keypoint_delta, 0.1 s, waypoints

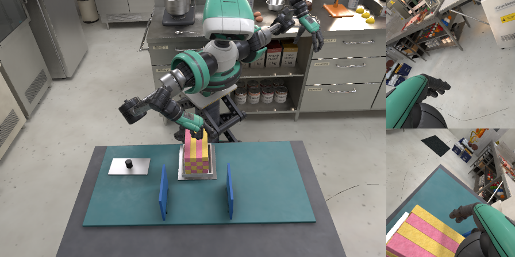R -30 780 828, 3 100 -1, 100 -3 -2, 96, tips 15 -11 123, 24 104 125, 6 104 125, -10 40 65, -21 39 59. L 508 683 1340, 0 100 0, -66 0 75, 96, tips 15 12 123, 21 -106 124, 4 -106 125, -13 -107 122, -28 -104 102. Base. Camera 933, -3 66 75, 100 5 0

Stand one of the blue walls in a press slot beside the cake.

R501450500498499500498501500t500500500i500501500m500500500r500500501l500500501 L500500499 B500500500
